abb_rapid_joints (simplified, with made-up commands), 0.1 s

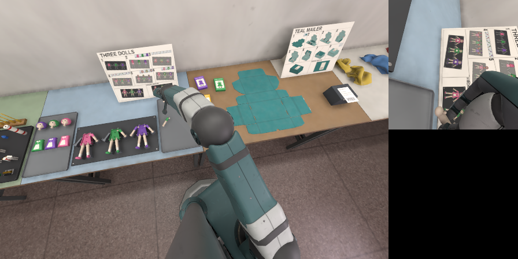R joints -84 58 71 8 -37, 144 734 913, 38 15 -91, -39 92 -1, 3, tips 15 34 125, 16 59 126, 7 44 68. Torso joints 673. Base. Head 53 66. Camera -24 221 1601, 24 33 -91, 80 -60 0
MoveAbsJ [-84.1,57.9,71.2,7.9,-37.0], v10, fine, tool0;
g_MoveTo 2.6;
Set_thumb [14.9,33.8,124.5];
Set_index [15.6,58.8,126.3];
Set_middle [6.6,44.0,67.5];
Set_torso [672.6];
Set_base [0.0,0.0,0.0];
Set_head [53.3,65.9];

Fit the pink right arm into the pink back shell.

MoveAbsJ [-84.1,57.9,71.2,7.9,-37.1], v10, fine, tool0;
g_MoveTo 0.1;
Set_thumb [15.4,40.4,122.7];
Set_index [16.2,52.5,124.4];
Set_middle [6.6,44.0,67.6];
Set_base [-1.2,0.0,-0.1];
Set_head [53.2,65.9];
